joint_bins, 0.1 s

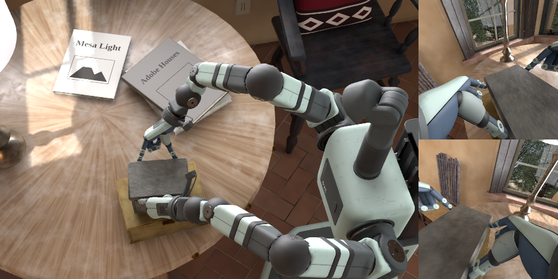R joints 141 -5 -38 103 -60 2 26, 563 -223 1001, 7 58 -82, 99 -15 -2, 59, tips 7 -10 103, 14 90 104, 5 33 54, -8 32 50. L joints 128 6 51 88 22 -2 14, 580 -98 998, -4 -58 -82, -100 4 2, 60, tips 7 10 103, 14 -90 104, 4 -34 54, -8 -32 49. Torso joints 663. Camera 590 708 2635, -10 -51 -86, -98 19 0

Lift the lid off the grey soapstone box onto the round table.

128 128 128 128 128 128 128 187 128 128 128 128 128 128 128 128 128 128 128 128 128 128 128 127 128 127 128 188 128 128 128 128 128 128 128 128 128 128 128 128 128
